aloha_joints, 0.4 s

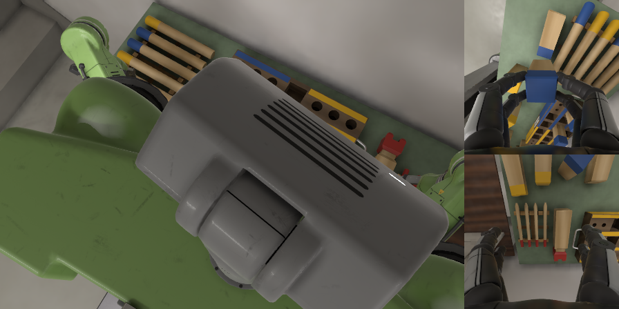R joints 15 -39 67 86 118 150 14, 369 -272 222, 0 0 -100, 0 100 0, 126, tips 18 -74 147, 18 74 147, -18 74 147, -18 -74 147. L joints 58 -28 65 70 126 144 -95, 271 483 195, 1 -7 -100, 95 32 -1, 42, tips 19 28 146, 18 -29 146, -18 -29 146, -18 28 146. Torso joints 841. Base. Camera -6 -10 1199, 26 17 -95, 49 -87 -2
[1.012, -0.481, 1.138, 1.227, 2.195, 2.509, -1.658, 0.33, 0.019, 0.028, 0.146, 0.018, -0.029, 0.146, -0.018, -0.029, 0.146, -0.018, 0.028, 0.146, 0.257, -0.685, 1.167, 1.497, 2.065, 2.614, 0.238, 1.00, 0.018, -0.074, 0.147, 0.018, 0.074, 0.147, -0.018, 0.074, 0.147, -0.018, -0.074, 0.147, 0.841, 0.000, 0.000, 0.000]

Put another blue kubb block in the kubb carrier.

[0.702, -0.483, 1.202, 1.237, 2.152, 2.643, -1.534, 0.21, 0.019, 0.005, 0.137, 0.018, 0.003, 0.133, -0.018, 0.003, 0.134, -0.018, -0.004, 0.133, 0.258, -0.685, 1.167, 1.497, 2.066, 2.614, 0.238, 1.00, 0.018, -0.074, 0.147, 0.018, 0.074, 0.147, -0.018, 0.074, 0.147, -0.018, -0.074, 0.147, 0.841, 0.000, 0.000, 0.000]
